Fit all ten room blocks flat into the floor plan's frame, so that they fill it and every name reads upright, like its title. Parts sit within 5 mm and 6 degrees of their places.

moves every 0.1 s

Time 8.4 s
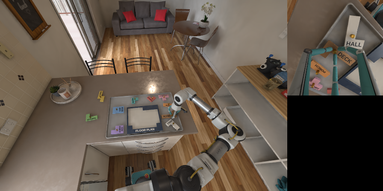C553 R564732367500600500403500474019t500483699i514508700m486508700e624660301

Rt500505500i495497500m505497500
Rt500505500i495497500m505497500
Rt500505500i495497499m501500499
Rt500501500i497499499m503498499
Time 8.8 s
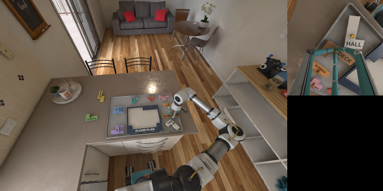C553 R564732367500600500403500474010t500488700i509505700m489506700e624660301

Rt500506497i491495496m511494496
Rt500510495i486491493m516490493
Ri486492494m515491494
Rm514492494
R499495499t500510497i487493495
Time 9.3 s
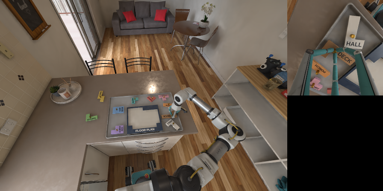C553 R564732367500600500403500474008t500489698i508504699m491505699e624660301

R499489499
R494475500
R486464501500498500500
R470464504500488500500e486490520
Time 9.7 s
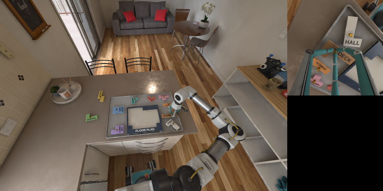C553 R563726368500600500404500474008t500489699i508505699m491505699e623659302

R456472506500476500500t500510497i486492494m514491494
R449484507500467499500t500512496i484491493m516490493
R449491507499463500500t500513496i482490492m518489492
R453496506499462500500t500514495i482489491m519488491
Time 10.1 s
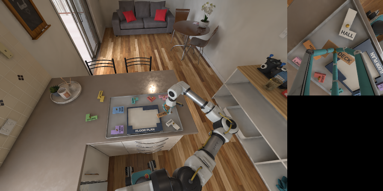C553 R549719369500600500416500446007t500489699i508505699m491505699e616656312

R457498506500462500500
R459499505500461500500
R461499505501461500500
R463498504500461501500
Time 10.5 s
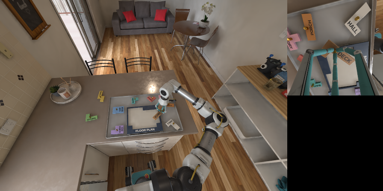C553 R536719372501600499447499415007t500489699i508504699m491505699e607656320

R464498504500462501500
R465498504500462500500
R465499505500462500500e475497517
R466499504500461500500
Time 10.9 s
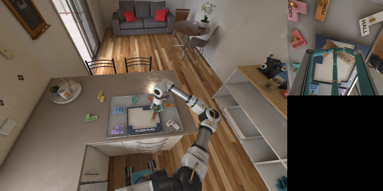C553 R524719373500600499488499401007t500489699i508504699m491505699e599657327

R466499504500461500500
R467499504501461500500
R467499504501462500500
R467498504500462500500
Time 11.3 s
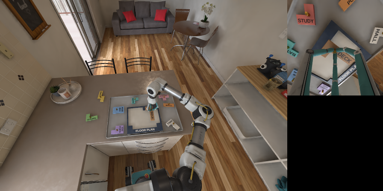C553 R514719375501600499531499405007t500489699i508504699m491505699e590656332

R466498504500462500500
R466498504500461500500
R466499505501461500500
R465499504501461500500
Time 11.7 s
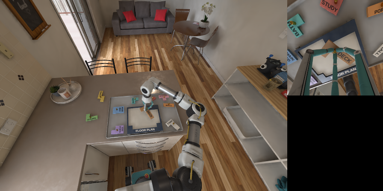C553 R503719377501600499568499427007t500489699i508504699m491505699e581656336

R464499505501462500500
R463498504500461500500
R462498505500461500500
R460498505500461500500
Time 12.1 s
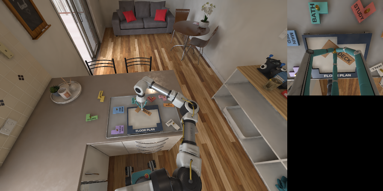C553 R492719379501600500593499463007t500489699i508504699m491505699e570656340

R457499505501462500500
R454499505501463500500
R454499506501465500500
R461502505501471500500
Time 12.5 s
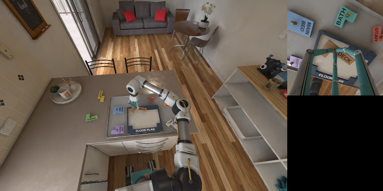C553 R477719381501600500600499504007t500489699i508504699m491505699e557655342

R471505504501478500500
R483507501501486500500
R492506500
R497504499500497500500
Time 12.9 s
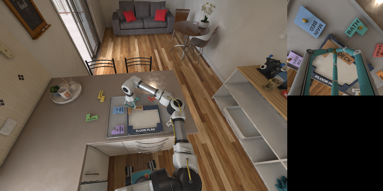C553 R471722382501600501597499525007t500489699i508504699m491505699e550656343

R500501499500499500500i483488492
hold
hold
Rt500509497i488492495m513491494
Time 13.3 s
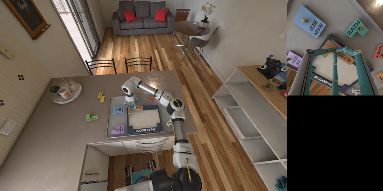C553 R471722382501600501597499526007t500489699i508504699m491505699e550656343

R499499498
hold
hold
R499499498
hold
R499499498
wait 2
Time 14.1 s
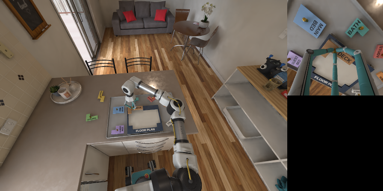C553 R470722382501600501597499525007t500489699i508504699m491505699e550656343

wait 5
R500500499499499499500
R500502500498499498500
R500505501497499498500
R500508501
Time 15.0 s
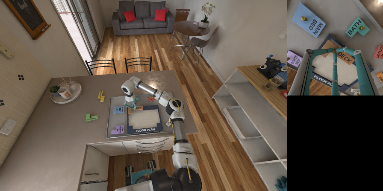C553 R471724382503600499596498526007t500489699i508504699m491505699e549657343

R500509500
R500509499
R500507499
R499506499
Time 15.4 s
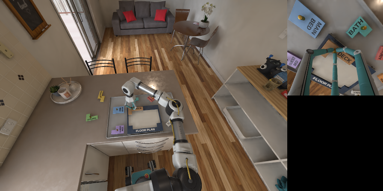C553 R471727382503600498596498527007t500489699i508504699m491505699e548658343

R499505499
R499505499
R499505498
R500504499
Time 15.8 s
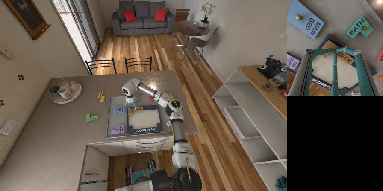C553 R471729382503600498596498527007t500489699i508504699m491505699e548659343

R500503500t500511496i486490494m515489493
R499501501t500513496i485489493m517488492
R499501501t500514495i483488492m519488491
R499502500
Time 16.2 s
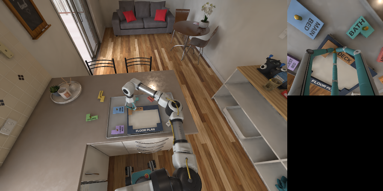C553 R471730383503600498596498527007t500488699i508504699m491504699e548660343

Ri483489492
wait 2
R499499499t500507497i491494496m509494496
R499498499t500499500i500500501m500500501
R499497499i501500500m499500500
R499496498t500499500i501501500m499501500
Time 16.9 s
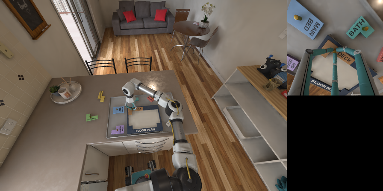C553 R471730383503600498596498527011t500487699i510505700m490505700e548660343

R499493498t500498500i502501499m499501499
R499490498t500498500m498501500
R499487499t500495500i506504500m495503500
R499486499t500497500m495503500
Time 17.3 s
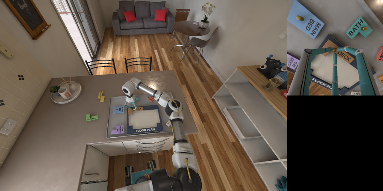C553 R471727383503600498596498527020t500482699i514507699m486508700e548659343

R500485502
R501486508t500499501
R503490522502499500500
R505494536503499501500
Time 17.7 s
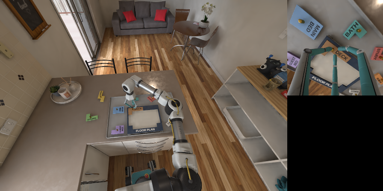C553 R471723387503600499596498527024t500481700i516509699m484509699e547657343

R506497549505499502500
R508498555506500503500
R508499555506500502500
R507499550506500502500
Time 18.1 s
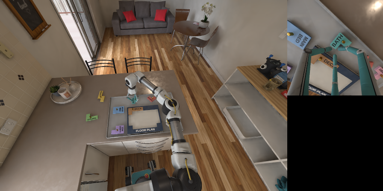C553 R473723405500600504596499527024t500481700i516509699m484509699e542655342

R505502537505499501500
R503505524
R502507512
R501506505502500500500
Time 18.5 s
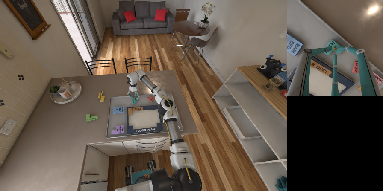C553 R475725414499600507596499528024t500481700i516509699m484509699e536656342

hold
hold
R499499498
hold
hold
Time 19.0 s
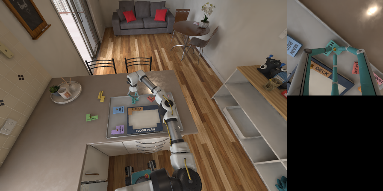C553 R475726414499600508596499528024t500481700i516509699m484509699e536656342

R500503498
R500508497500500501500
R500515497
R500519498
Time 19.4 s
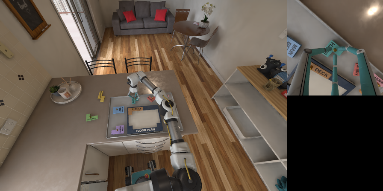C553 R475729414498600508596500528024t500481700i516509699m484509699e537657342

R500518498
R500513499
R499507498
hold
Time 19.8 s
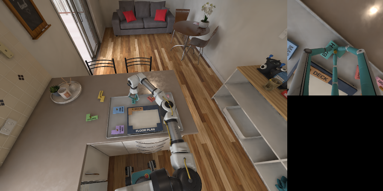C553 R475733414498600508596500528024t500481700i516509699m484509699e537660342

hold
Rm499501501
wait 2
Rt500506500i496498500m503498501
hold
Rt500506500i496498500
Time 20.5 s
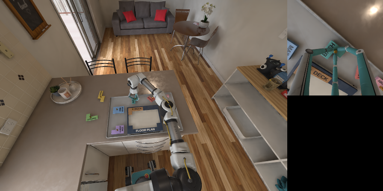C553 R475733414498600508596500528017t500486700i513507699m486508699e537660343

Rt500506500i496498500m504498500
Rt500506500i496498500m503498501
R500501499t500506500i499500500m503498501
Rt500500499i500500499m504497500
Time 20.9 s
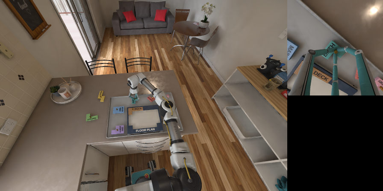C553 R474733414498600508596500528010t500491700i512508700m490506700e537660343

Rt500504498i495496498m503498499
Rt500510496i487492495m509494496
Rt500517494i481489492m516492493
R500499499t500518493i480488491m518491492
R500495499i481488492
R503484497t500516494
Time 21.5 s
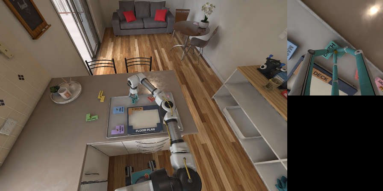C553 R475733414498600508596500528007t500492699i510507699m492505699e537660342

R506468493t500513495i484489493m514491494
R516460485500506500500t500511496i486491494m511493495
R529463474500515500500i486490494
R540476467500525500500m512493495
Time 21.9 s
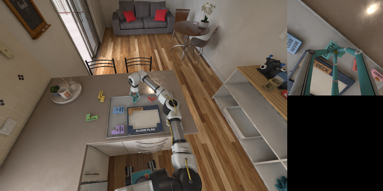C553 R479723411498600509597500522007t500492699i510507699m491505699e546655343

R545486464500532500500
R543494465499537500500t500512496i484489493m514492494
R539497467499539499500t500514495i482488492m516491493
R535499469499539499500t500515494i480487491m518490492
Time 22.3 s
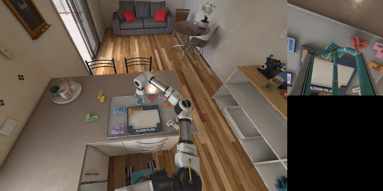C553 R493720400502600509599500484007t500492699i510507699m492505699e564654341

R534499471499539499500
R533499471499539500500
R534499472499540500500
R534499471499539500500
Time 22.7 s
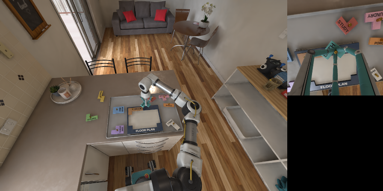C553 R505720391505600507583499444007t500492699i510507699m492506699e576655338

R536498471499539500500
R538498469499538500500
R540498468499538500500e538500482
R537500470499533500500
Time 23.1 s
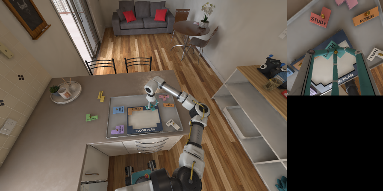C553 R517720381507600503551499414007t500492699i510507699m492506699e588656333

R529502476500525499500
R519505483500516499500
R509506490499509499500
R503505496499505500500
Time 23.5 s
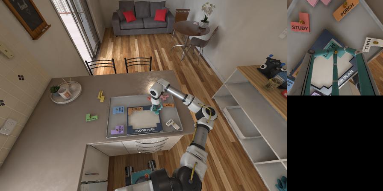C553 R525722375508600501530499405007t500492699i510507699m492506699e595656329

hold
R499500499
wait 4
R499498499
hold
hold
R499501500500501499500
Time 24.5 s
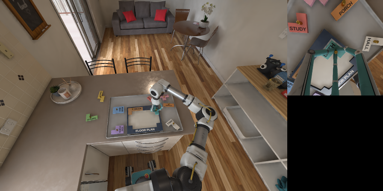C553 R526722375508600500528498404007t500492699i510507699m492506699e596656329

R499505500500501498500
R499510500
R499514500
R499514499
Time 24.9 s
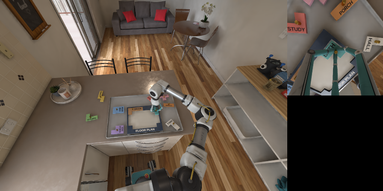C553 R526725376510600500527497404007t500492699i510507699m492506699e595657329

R500513499
R499509499
R500506499
R501504501
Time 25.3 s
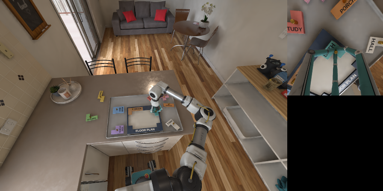C553 R526729376510600500527497404007t500492699i510507699m492506699e595659329

R502502502
R502502502t500514495m519490492
R501502501
Rt500512496i482488492m518491493
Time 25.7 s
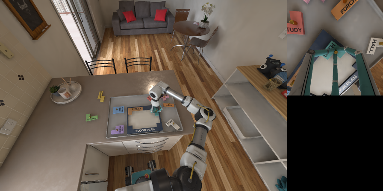C553 R526730377510600500527497404007t500492699i510507699m491506699e595659329

Rt500514495i480487491m519490491
hold
hold
R500499499t500507498i490493496m510495496
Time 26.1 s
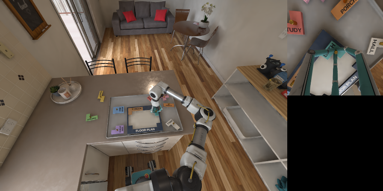C553 R527731377510600500527497404007t500493699i510507699m491506698e595660329

R500498499t500499500i500500501m500500501
R500497499i501500500m499500500
R500495499t500499500i501501500m499501500
R500493499t500498499i502501499m499501499
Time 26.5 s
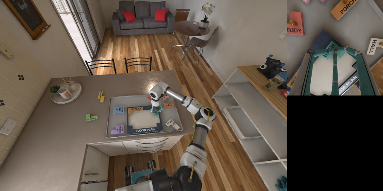C553 R527730377510600500527497404011t500491699i512508700m489507699e595659329

R499490499t500497500i502501500m499501500
R499487498t500492500i505502500m494503500
R498485498i503501500m494503500
R494484496t500495500i502501500m496502500
